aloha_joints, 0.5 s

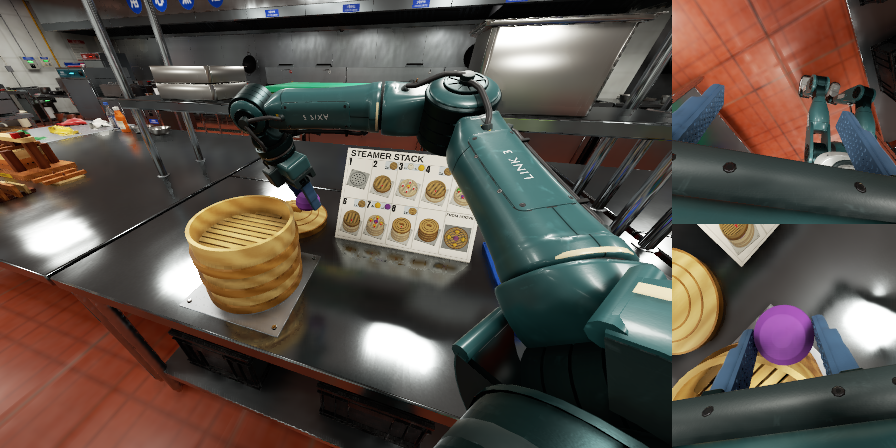R joints 116 28 -110 79 -85 103 -53, 535 -238 1037, 4 -41 -91, -99 -14 1, 54. L joints -4 136 19 85 135 -103 11, 372 403 1208, 0 0 -100, 0 -100 0, 110. Torso joints 336. Base. Head -32 34. Camera 105 -47 1283, 70 -44 -56, -53 -85 0
[-0.071, 2.365, 0.338, 1.488, 2.364, -1.796, 0.184, 1.00, 2.028, 0.492, -1.920, 1.386, -1.483, 1.805, -0.928, 0.49, 0.336, 0.000, 0.000, 0.000, -0.558, 0.594]

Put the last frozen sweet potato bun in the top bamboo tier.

[-0.070, 2.365, 0.338, 1.489, 2.365, -1.796, 0.184, 1.00, 1.921, 0.094, -1.879, 0.931, -1.484, 1.807, -1.012, 0.40, 0.336, 0.000, 0.000, 0.000, -0.557, 0.594]
